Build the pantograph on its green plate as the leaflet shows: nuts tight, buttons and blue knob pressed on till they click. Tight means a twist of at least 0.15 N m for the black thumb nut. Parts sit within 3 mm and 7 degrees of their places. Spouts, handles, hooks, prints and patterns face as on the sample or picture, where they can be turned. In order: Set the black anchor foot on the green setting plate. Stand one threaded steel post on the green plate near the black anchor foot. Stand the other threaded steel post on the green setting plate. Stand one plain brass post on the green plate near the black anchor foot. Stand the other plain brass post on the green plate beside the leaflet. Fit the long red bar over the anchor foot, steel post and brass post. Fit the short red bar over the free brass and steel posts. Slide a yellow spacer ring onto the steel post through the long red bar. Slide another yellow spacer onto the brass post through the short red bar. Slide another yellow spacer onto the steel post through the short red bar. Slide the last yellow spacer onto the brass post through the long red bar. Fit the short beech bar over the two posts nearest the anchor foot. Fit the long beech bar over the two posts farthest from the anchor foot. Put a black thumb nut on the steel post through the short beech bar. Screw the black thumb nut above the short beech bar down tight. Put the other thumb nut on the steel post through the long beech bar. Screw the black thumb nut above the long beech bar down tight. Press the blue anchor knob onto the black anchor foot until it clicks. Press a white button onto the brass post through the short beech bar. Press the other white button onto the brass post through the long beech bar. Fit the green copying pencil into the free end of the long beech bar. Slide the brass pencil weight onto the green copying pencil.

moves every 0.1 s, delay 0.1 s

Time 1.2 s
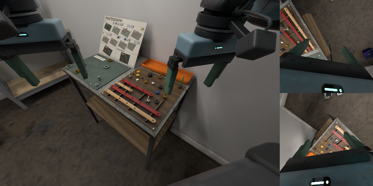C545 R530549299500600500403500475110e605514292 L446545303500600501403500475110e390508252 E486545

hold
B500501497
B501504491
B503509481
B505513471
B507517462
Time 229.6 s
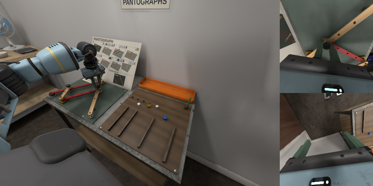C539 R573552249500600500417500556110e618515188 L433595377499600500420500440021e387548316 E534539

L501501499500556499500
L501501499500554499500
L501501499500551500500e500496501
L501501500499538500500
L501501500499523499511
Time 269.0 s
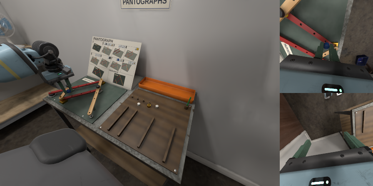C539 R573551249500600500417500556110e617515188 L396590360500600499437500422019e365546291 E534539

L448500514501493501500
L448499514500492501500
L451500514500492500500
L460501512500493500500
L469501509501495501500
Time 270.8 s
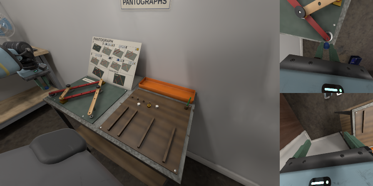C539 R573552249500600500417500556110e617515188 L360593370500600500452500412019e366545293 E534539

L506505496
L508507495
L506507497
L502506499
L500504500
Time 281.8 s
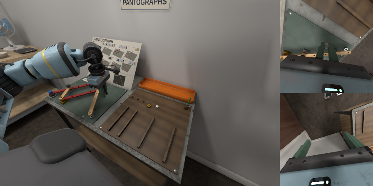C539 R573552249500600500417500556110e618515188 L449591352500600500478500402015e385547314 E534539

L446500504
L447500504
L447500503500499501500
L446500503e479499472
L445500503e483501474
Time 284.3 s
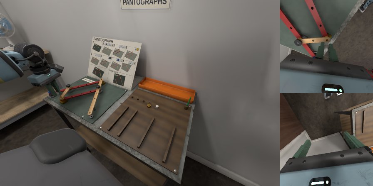C539 R573552249500600500417500556110e617515188 L386591355500600500481500402015e361545283 E534539

L506507500
L502506500
L500504500
L500504500
L500505500
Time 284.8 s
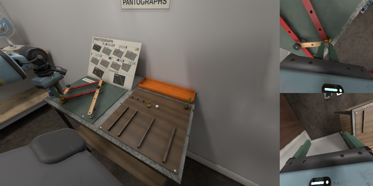C539 R573552249500600500417500556110e618515188 L388594355500600500481500402015e361545283 E534539

L500506500
L500505500
L500503500
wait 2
L500504500
L500505500
L500508500
L500510500
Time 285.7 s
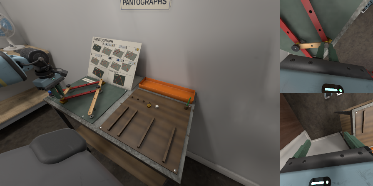C539 R573552249500600500417500556110e617515189 L388596355500600501481501402015e361545283 E534539

L500511500
L500511500
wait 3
L500510500
L500508500
L500504500
L500500500
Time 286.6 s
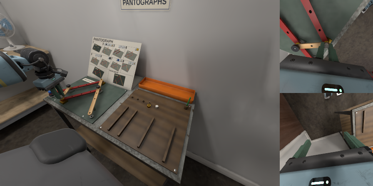C539 R573552249500600500417500556110e617515189 L388596355500600501481501402015e360545283 E534539

L500499500
L500498500
hold
hold
L500499500
hold
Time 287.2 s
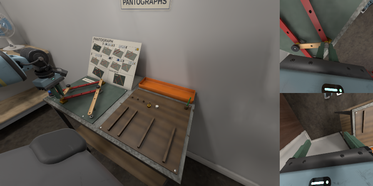C539 R573552249500600500417500556110e618515188 L388596355500600500481500402015e361544283 E534539

hold
L500500500
L500501500
hold
L500501500500500500511
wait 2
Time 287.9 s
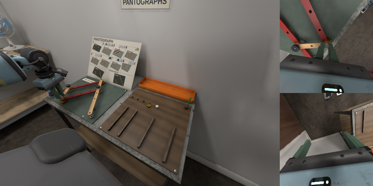C539 R573552249500600500417500556110e617515188 L388596355500600500481500402022e361544283 E534539

hold
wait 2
L500496500
L501491500e500505501
L505489499e501503502
L513490499e502499504
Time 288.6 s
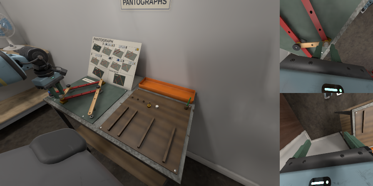C539 R573552249500600500417500556110e618515188 L389594355500600500481500402026e361545283 E534539

L526494498e504500509
L540498497e507503515
L548500496
L552500496500500500504
L554500496
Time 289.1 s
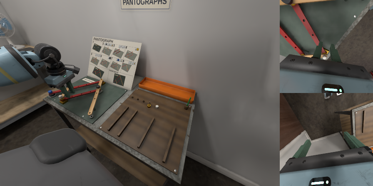C539 R573552249500600500417500556110e617515188 L408591353500600500481500402026e364546289 E534539

L555500495
L553500495
L553501496
L554500496
L554500496
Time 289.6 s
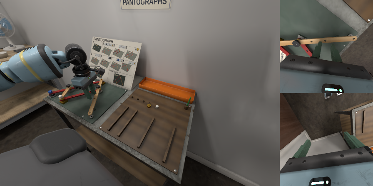C539 R573552249500600500417500556110e618515188 L437592351500600500481500402030e374546304 E534539

L553500496
L554500496e536500529
L554500496e539498527
L554500496e541499525
L554501495e544500523
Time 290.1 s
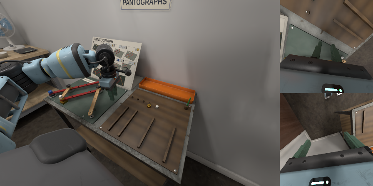C539 R573552249500600500417500556110e618516188 L467592349500600500481500402030e393548320 E534539

L554500495
L554499496500500500500
L554500496
L554501496
L553502496
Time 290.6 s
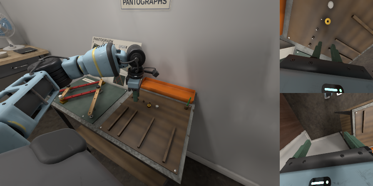C539 R573552249500600500417500556110e617515188 L497591346500600500481500402030e419547331 E534539

L550508496
L546513496
L534515497
L520513499
L508508500
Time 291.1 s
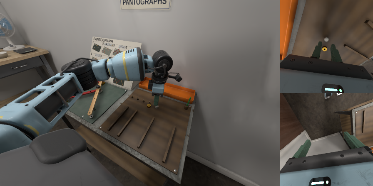C539 R573552249500600500417500556110e617515188 L520597344499600500481500402030e443550332 E534539

L503503500
hold
hold
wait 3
L499502500e498498500
L499505500e498499500
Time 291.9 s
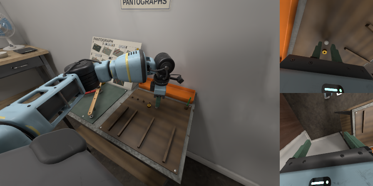C539 R573552249500600500417500556110e617515188 L522598344500600500481500402030e445551332 E534539

L499511500e499503500
L500516500
L500514500
L500509500
hold
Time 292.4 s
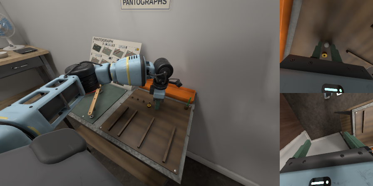C539 R573552249500600500417500556110e617515188 L521604344500600500481500402030e445552332 E534539

L500501500
L500500500500500500470
hold
hold
hold
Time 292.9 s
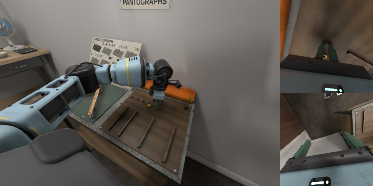C539 R573552249500600500417500556110e618515188 L521605344500600500481500402015e445553332 E534539

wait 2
L500497500
L500491500
L497480502
L491471505
L480469512500499500500
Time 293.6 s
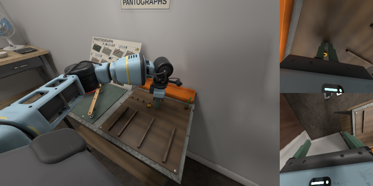C539 R573552249500600500417500556110e617515188 L521601345500600500481500402014e444551332 E534539

L468475519
L459485525499498500500
L455495528
L454500529500499500500
L454500528501499500500
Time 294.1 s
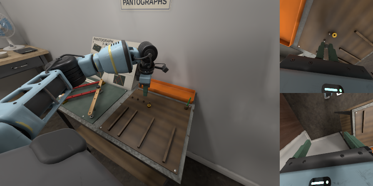C539 R573552249500600500417500556110e618515188 L503590355500600500483500401014e430547332 E534539

L454500528500498500500
L454500529e472496494
L454500529500499500500
L454499528501499500500
L454500528501498500500
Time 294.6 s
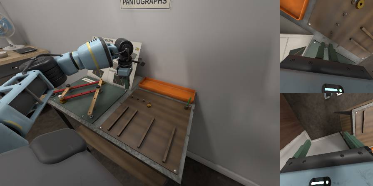C539 R573551249500600500417500556110e617515188 L478590371500600500485500401014e413546329 E534539

L455501528
L454500529500499501500
L454500529500499501500
L455500528500498500500
L455500528
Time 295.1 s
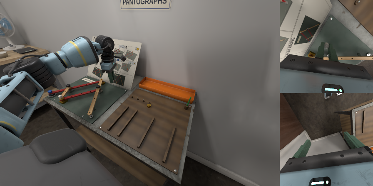C539 R573551249500600500417500556110e617515188 L452590386500600500488500401014e405546326 E534539

L457500527501499500500
L462500524501499500500
L471500518
L482500512500499501500
L490499508
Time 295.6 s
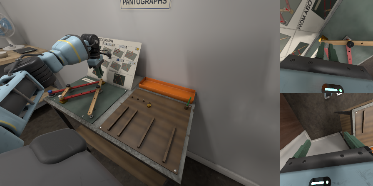C539 R573551249500600500417500556110e617515188 L431590399501600500490500400014e407545327 E534539

L493499505
L496500502
L498500501
hold
hold
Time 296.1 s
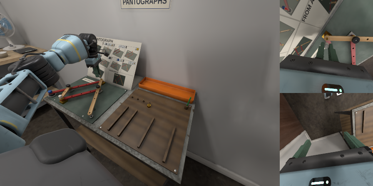C539 R573551249500600500417500556110e617515188 L427590402500600500491500400014e409545328 E534539

hold
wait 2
L502501500
L505503500
L507506499
L508508499
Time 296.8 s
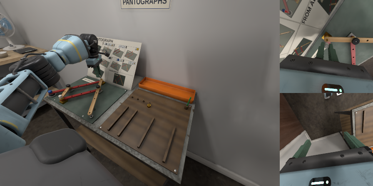C539 R573551249500600500417500556110e617515188 L428591402500600500491500400014e409545328 E534539

L505507500
L503505500
L501504500
L500504500
L499505500
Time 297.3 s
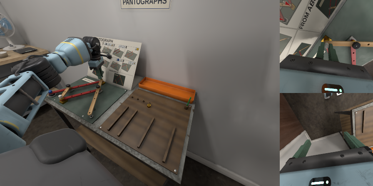C539 R573551249500600500417500556110e617515188 L431594402500600500491500400014e410546328 E534539

L500506500
L500505500
L500503500
hold
hold
L500504500
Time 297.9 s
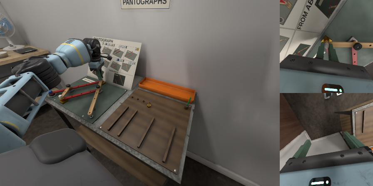C539 R573551249500600500417500556110e617515188 L430596402500600500491500400014e409547328 E534539

L500505500
L500507500
L500510500
L500511500
L500512500
hold
hold
L500512500499500500500
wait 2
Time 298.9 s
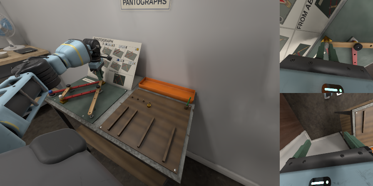C539 R573552249500600500417500556110e617515189 L430596402500600501491501400014e409548328 E534539

L500510500
L500508500
L500504500
L500500500
L500499500
L500498500
hold
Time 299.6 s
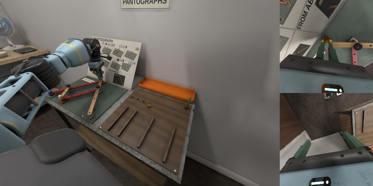C539 R573551249500600500417500556110e617515188 L430596402500600500491500400014e409547328 E534539

hold
hold
L500499500
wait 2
L500500500
L500501500
hold
L500501500500500500512
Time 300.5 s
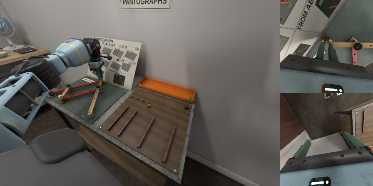C539 R573551249500600500417500556110e617515188 L430596402500600500491500400014e409547328 E534539

L500501500
hold
hold
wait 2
L500496500
L501490499
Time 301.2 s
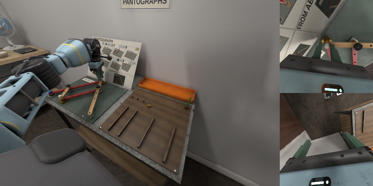C539 R573551249500600500417500556110e617515188 L430596402500600500491500400026e409547328 E534539

L504481498e501489501
L510473495
L522475490
L534483484
L543491480
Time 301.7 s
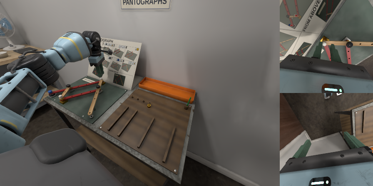C539 R573552249500600500417500556110e617515188 L435586400500600500491500400026e409543328 E534539

L548497478
L549501477
L549501477500500500494
L550500477
L550500477
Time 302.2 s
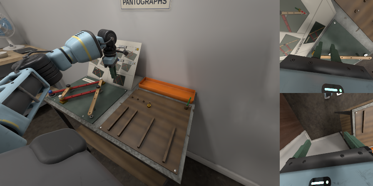C539 R573552249500600500417500556110e617515188 L461584388500600501491501400022e413544329 E534539

L549500478e522498505
L549500478e525497505
L550500477e530498506
L550501477e532499505
L549500478
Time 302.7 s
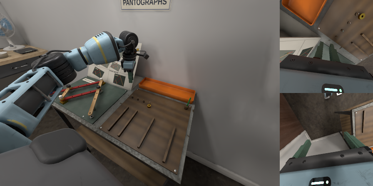C539 R573552249500600500417500556110e618515188 L488584375500600500491500400020e426544332 E534539

L549499478
L550500477
L549500478
L550500478
L549500478500500500500
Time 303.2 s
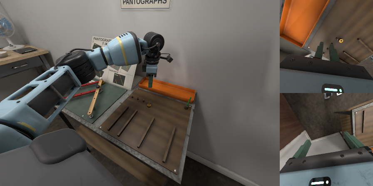C539 R573551249500600500417500556110e617515188 L515583363500600500491500400020e445542332 E534539

L549500477
L549500478
L550500477
L549500478
L546500479
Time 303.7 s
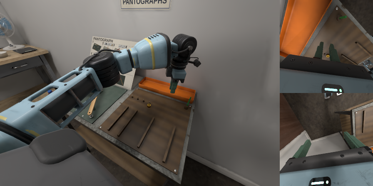C539 R573551249500600500417500556110e617515188 L542583350500600500491500400020e470541325 E534539

L541500482
L528500487
L515500493
L506500498
hold
